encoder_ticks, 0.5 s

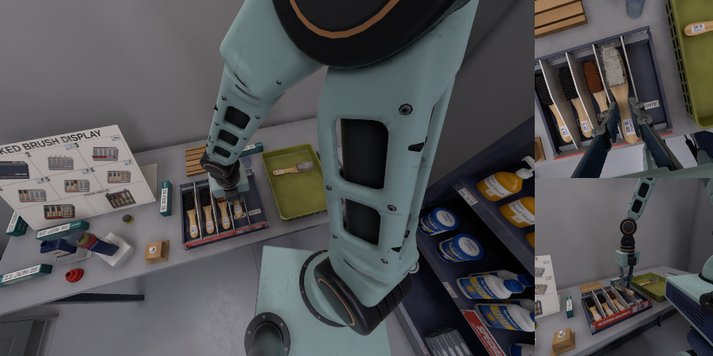R joints -39 19 16 136 -27 21 56, 264 282 103, 13 6 -99, 38 -93 0, 21. Torso joints 394. Base. Camera -11 143 696, 53 6 -85, 11 -99 0
1601,2264,2225,3591,1743,2285,2689,21,394,0,0,2048

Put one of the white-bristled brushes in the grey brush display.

1544,2297,2170,3601,1689,2237,2751,14,394,0,0,2048
